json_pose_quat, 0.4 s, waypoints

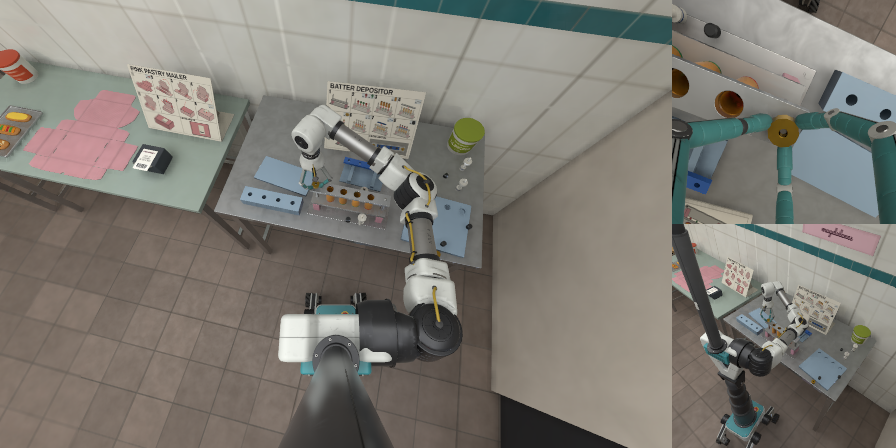R 561 79 183, 0 0 -100, 34 94 0, 25, tips 0 -19 198, 16 9 198, -15 10 199. Base. Head 0 69. Camera 39 -3 1095, 36 0 -93, 0 -100 0
{"arm": {"position": [0.561, 0.079, 0.183], "rotation": [0.001, 0.174, 0.985, 0.000], "gripper": 0.025, "thumb": [0.000, -0.019, 0.198], "index": [0.016, 0.009, 0.198], "middle": [-0.015, 0.010, 0.199]}, "base": [0.000, 0.000, 0.000], "head": [0.000, 1.198]}

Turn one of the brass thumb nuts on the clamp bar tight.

{"arm": {"position": [0.561, 0.078, 0.184], "rotation": [0.002, -0.223, 0.975, -0.002], "gripper": 0.031, "thumb": [0.000, -0.024, 0.198], "index": [0.019, 0.011, 0.199], "middle": [-0.019, 0.011, 0.199]}}
